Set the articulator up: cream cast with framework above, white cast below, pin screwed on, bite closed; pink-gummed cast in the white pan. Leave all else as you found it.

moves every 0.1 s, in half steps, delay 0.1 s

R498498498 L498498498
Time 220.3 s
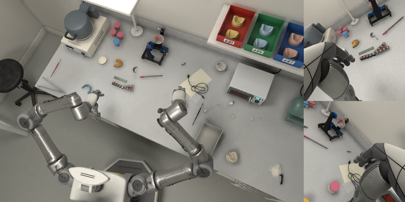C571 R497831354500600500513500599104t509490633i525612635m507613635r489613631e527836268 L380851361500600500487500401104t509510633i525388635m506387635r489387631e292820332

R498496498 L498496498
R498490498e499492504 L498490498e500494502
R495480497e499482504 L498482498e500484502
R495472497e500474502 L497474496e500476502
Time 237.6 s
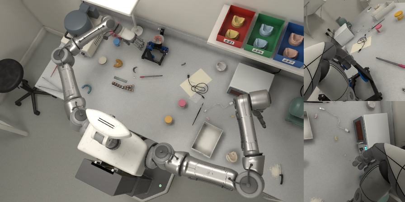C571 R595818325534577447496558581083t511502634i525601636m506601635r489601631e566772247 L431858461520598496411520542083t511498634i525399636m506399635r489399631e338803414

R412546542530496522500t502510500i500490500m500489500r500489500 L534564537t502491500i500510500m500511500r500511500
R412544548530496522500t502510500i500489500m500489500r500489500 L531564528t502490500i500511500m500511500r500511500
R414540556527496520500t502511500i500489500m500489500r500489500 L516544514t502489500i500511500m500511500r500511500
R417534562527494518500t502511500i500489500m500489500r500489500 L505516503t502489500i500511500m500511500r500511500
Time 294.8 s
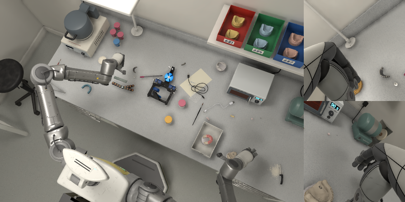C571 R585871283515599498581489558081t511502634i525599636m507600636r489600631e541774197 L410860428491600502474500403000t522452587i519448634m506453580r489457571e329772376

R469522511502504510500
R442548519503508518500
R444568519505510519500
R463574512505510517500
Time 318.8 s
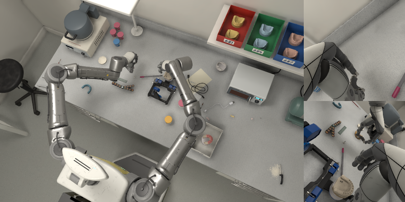C571 R486861411505600506410502544082t511502634i525600636m507600635r489600632e517807314 L428873436502600501454502411026t514479634i516423635m507452570r489454562e341785381

R552494486488530514500 L530432487504536501500t500494499e517450491
R554494483488530514500 L530432485504538501500
R554494483488530514500 L534432483504538501500
R554496483488528514500e509498493 L536436482505536503500t500493499i501506499m500500501
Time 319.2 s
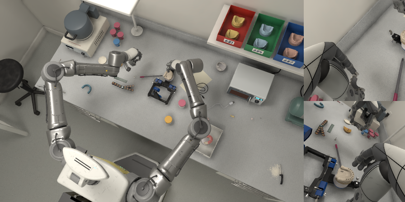C571 R497860408495600497422498562082t511502634i525600636m507600635r489600632e522807309 L435859434501600504432504427025t514479634i516423635m507453571r489455564e342775379

R552498484486528514500 L544442481505536503500t500492499i501508499
R554498483486530514500 L549450478504538501500t500491499i502509499m500499499r500500499
R552498484488530514500 L555458475504538501500t500490498i501510498m500499498r500499498
R552498482488530514500 L558466473505536503500t500488498i501511498m500499497
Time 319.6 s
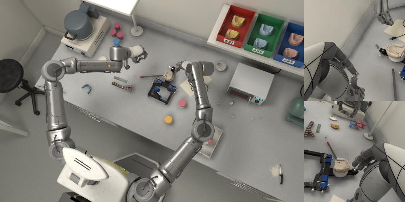C571 R508860405482598489438497578082t511502634i525600636m507600635r489600632e525807306 L445848431501600507414505449025t514479634i516423636m507452571r489455563e348765376

R554496481488530514500 L564478470507536503500t500488498r500499498
R552496484488528514500 L566488469504538501500t500488498i502511498m500500498
R552496484488528514500 L564498472504538501500t500488498e549540513
R550496484488530514500 L564506472504536501500t500488498r500500499
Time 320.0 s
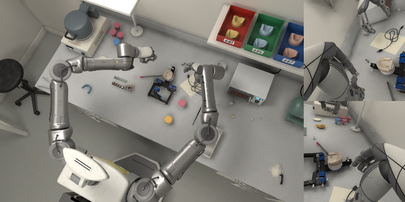C571 R519859402469594486456499590082t511502634i525600636m507600635r489600632e529807302 L459844425502599510404505474025t514479634i516423636m507451568r489454561e357765376

R552494482488530514500 L564516472507536503500t500488498
R550494482488530514500e500494500 L560522472506538501500t500488498
R534494486491520509500 L553534475504538501500t500488498
R513494492496508503500 L545546479504536501500t500488498
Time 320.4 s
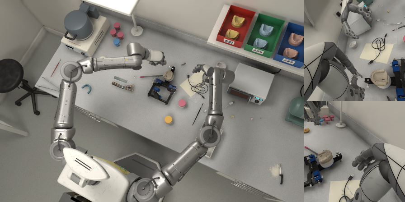C571 R530859399456589486476504597082t511502634i525600636m507600635r489600632e532807299 L473848420504599513400504501025t514479634i517423636m507452568r489454560e367775379

L536556484506536501500t500488498
L528562487506538501500t500488498
L523564490504536501500t500488498e556576493
L519564493504532501500t500488498
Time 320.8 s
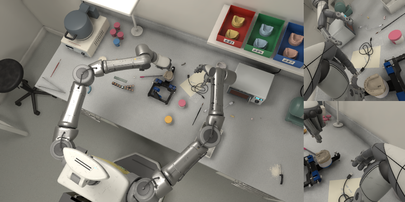C571 R531858399456588486478504597082t511502634i525600636m507600635r489600632e532806299 L481860417506599515404502528025t514479634i517423636m507452568r489454560e376790380

R495498497500500500500 L514554498504522501500t500488498
L506542501502510500500t500488498
L498524502t500489498
L496508501502500500500t500493499i500507499
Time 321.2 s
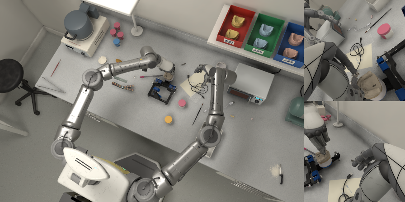C571 R531859399455588486478505597082t511502634i525600636m507600635r489600632e532806299 L484871417508598516409501541025t514479634i517423636m507452568r489454560e384802378

Lt500495499i500505499m500500501r500500501
Lt500495499m500501503r500501502
Lt500495499r500501503
Lt500494499m500501503
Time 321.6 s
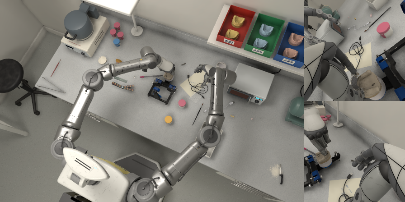C571 R531859399455588486478505597082t511502634i525600636m507600635r489600632e532806299 L484872418507598516409500541025t514479634i516423636m507452570r489454561e385803378

hold
R491496497 L493496497
hold
L493496497
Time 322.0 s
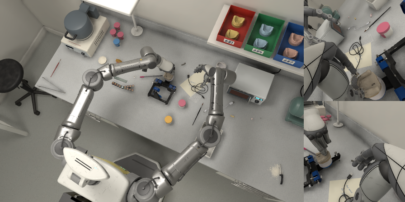C571 R530858399455588486478505597082t511502634i525600636m507600635r489600632e532806299 L484872418507598516409500541025t514479634i516423636m507453572r489455563e384802378

hold
hold
R495498497 L498502498
L500508498
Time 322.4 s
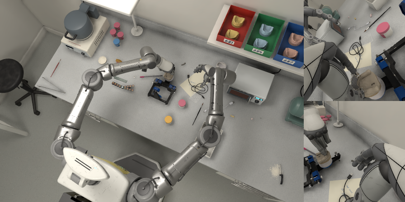C571 R530858399455588486478505597082t511502634i525600636m507600635r489600632e532806299 L483872418507598516409500541025t514479634i516423636m507453572r489455563e384802378

L500508498
L498506498
L498504498
L498504498
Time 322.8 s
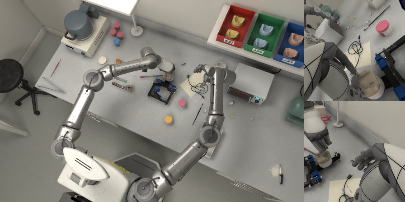C571 R530859399455588486478505597082t511502634i525600636m507600635r489600632e532806299 L484874418507598516409500541025t514479634i516423636m507453572r489455563e385804378

L498502498
L496502499t500496499i500504499r500500501
Lt500499500i500502500
Lt500501500i501500500r500500499
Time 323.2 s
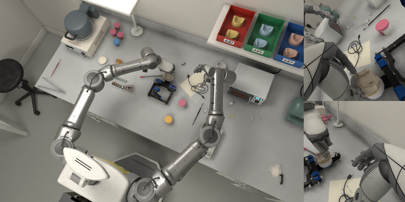C571 R530859399455588486478505597082t511502634i525600636m507600635r489600632e532806299 L484875418507598516409500541025t514479634i516422635m507453572r489455564e385805378

Li501500500r500500499
Lt500501500i500499500
Lt500502500
Lt500503500i500497500
Li500497500
